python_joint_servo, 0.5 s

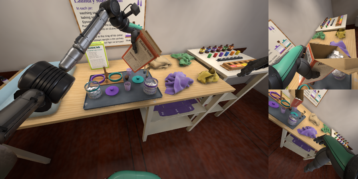R joints 4 67 41 122 84 -96 6, 396 -393 292, 0 1 -100, 97 25 0, 96, tips 15 -12 123, 21 106 124, 4 106 125, -13 107 122, -28 104 102. L joints 86 10 -42 57 63 -73 5, 682 -1 298, 0 -28 -96, -85 51 -15, 54, tips 13 -6 124, 22 -74 126, 5 -75 125, -12 -75 122, -28 -88 110. Torso joints 241. Base. Head 3 37. Camera 143 4 496, 71 4 -70, 5 -100 -1
right.servo_j([0.068, 1.177, 0.724, 2.128, 1.464, -1.676, 0.101])
right.gripper.move(0.096)
right.move_thumb(0.015, -0.012, 0.123)
right.move_index(0.021, 0.106, 0.124)
right.move_middle(0.004, 0.106, 0.125)
right.move_ring(-0.013, 0.107, 0.122)
right.move_little(-0.028, 0.104, 0.102)
left.servo_j([1.501, 0.180, -0.733, 0.995, 1.097, -1.271, 0.091])
left.gripper.move(0.054)
left.move_thumb(0.013, -0.006, 0.124)
left.move_index(0.022, -0.074, 0.126)
left.move_middle(0.005, -0.075, 0.125)
left.move_ring(-0.012, -0.075, 0.122)
left.move_little(-0.028, -0.088, 0.110)
torso.move(0.241)
base.move(0.000, 0.000, 0.000)
head.move(0.050, 0.645)

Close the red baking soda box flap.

right.servo_j([0.068, 1.176, 0.725, 2.129, 1.463, -1.677, 0.100])
right.move_thumb(0.015, -0.013, 0.123)
left.servo_j([1.127, 0.368, -0.564, 1.579, 1.031, -1.193, 0.794])
left.gripper.move(0.040)
left.move_thumb(0.015, -0.036, 0.120)
left.move_index(0.021, -0.058, 0.122)
left.move_middle(0.005, -0.065, 0.122)
left.move_ring(-0.012, -0.071, 0.121)
left.move_little(-0.028, -0.089, 0.109)
